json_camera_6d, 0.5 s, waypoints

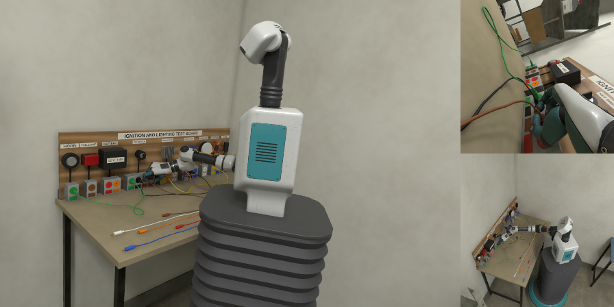R -416 139 1460, -74 60 28, -56 -34 -76, 2, tips 18 34 106, 18 58 108, 7 45 63, -10 43 56, -22 41 51. Base. Camera 555, 12 -97 -22
{"arm": {"position": [-0.416, 0.139, 1.460], "rotation": [0.363, 0.723, -0.588, -0.560, -0.335, -0.758], "gripper": 0.002, "thumb": [0.018, 0.034, 0.106], "index": [0.018, 0.058, 0.108], "middle": [0.007, 0.045, 0.063], "ring": [-0.010, 0.043, 0.056], "little": [-0.022, 0.041, 0.051]}, "base": [0.000, 0.000, 0.000]}

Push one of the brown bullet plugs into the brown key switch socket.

{"arm": {"position": [-0.418, 0.137, 1.465], "rotation": [0.369, 0.740, -0.562, -0.534, -0.325, -0.780], "gripper": 0.000, "thumb": [0.019, 0.047, 0.100], "index": [0.021, 0.046, 0.100], "middle": [0.007, 0.045, 0.064], "ring": [-0.010, 0.043, 0.057], "little": [-0.022, 0.041, 0.052]}, "base": [0.000, 0.000, 0.000]}
